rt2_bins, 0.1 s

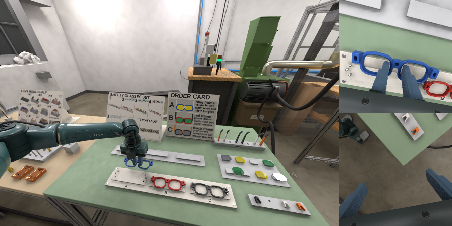R 234 -500 190, 2 2 -100, 84 -54 1, 110. L 464 186 62, 0 0 -100, -9 -100 0, 23. Base. Head 4 30. Camera 120 6 544, 86 6 -50, 7 -100 0

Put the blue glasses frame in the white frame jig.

0 128 128 128 128 128 128 0 121 133 124 128 128 128 223 128 128 128 128 128
